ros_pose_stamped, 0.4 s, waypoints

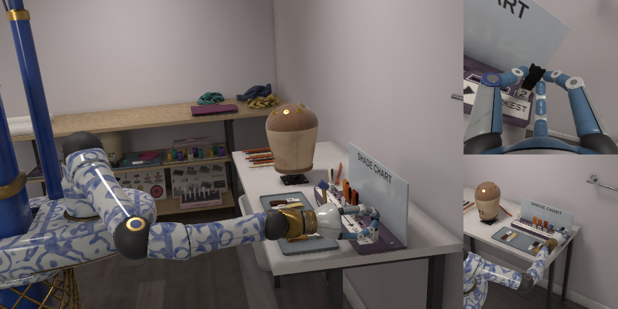R 749 -296 90, 99 -12 -7, -12 -99 -2, 21, tips 0 -31 147, 10 7 147, -10 6 147. Camera 229 -1185 578, 19 94 -29, 97 -22 -8
pose: {position: {x: 0.7488, y: -0.2962, z: 0.0898}, orientation: {x: 0.728, y: -0.050, z: 0.683, w: 0.033}}
gripper: {position: 0.0207}
thumb: {thumb_x: 0.0000, thumb_y: -0.0308, thumb_z: 0.1474}
index: {index_x: 0.0105, index_y: 0.0068, index_z: 0.1466}
middle: {middle_x: -0.0102, middle_y: 0.0059, middle_z: 0.1466}

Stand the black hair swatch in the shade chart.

pose: {position: {x: 0.7489, y: -0.2968, z: 0.0886}, orientation: {x: 0.729, y: -0.050, z: 0.682, w: 0.034}}
gripper: {position: 0.0217}
thumb: {thumb_x: 0.0000, thumb_y: -0.0338, thumb_z: 0.1465}
index: {index_x: 0.0105, index_y: 0.0058, index_z: 0.1466}
middle: {middle_x: -0.0101, middle_y: 0.0059, middle_z: 0.1476}
